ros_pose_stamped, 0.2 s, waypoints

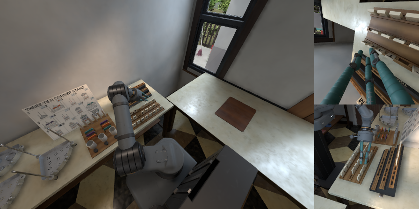R 587 -255 109, 5 -66 -75, -83 39 -40, 26. Base. Camera -2 118 829, 49 -42 -76, -65 -76 0
pose: {position: {x: 0.5869, y: -0.2551, z: 0.1095}, orientation: {x: 0.447, y: -0.822, z: 0.323, w: 0.145}}
gripper: {position: 0.0259}
base: {forward: 0.0000, left: 0.0000, turn_left: 0.000}

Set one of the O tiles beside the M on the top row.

pose: {position: {x: 0.5458, y: -0.2646, z: 0.0915}, orientation: {x: 0.451, y: -0.818, z: 0.314, w: 0.171}}
base: {forward: 0.0001, left: 0.0001, turn_left: 0.000}
